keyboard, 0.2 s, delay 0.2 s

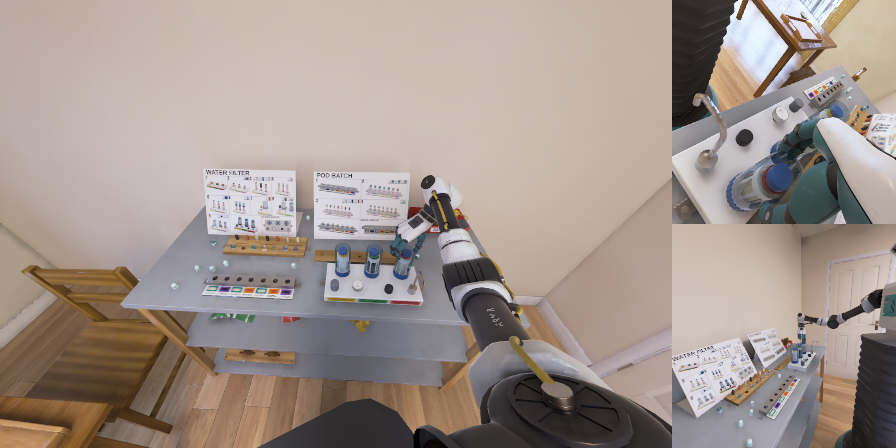R 242 573 526, 0 100 0, -94 -1 -34, 61, tips 15 9 124, 24 84 125, 6 85 126, -10 40 66, -22 40 59. Base. Head -22 40. Camera 723, 0 65 76, 100 0 0

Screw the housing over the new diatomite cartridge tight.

> x9 thumb 0 5 0 index 0 -5 0 middle 0 -5 0
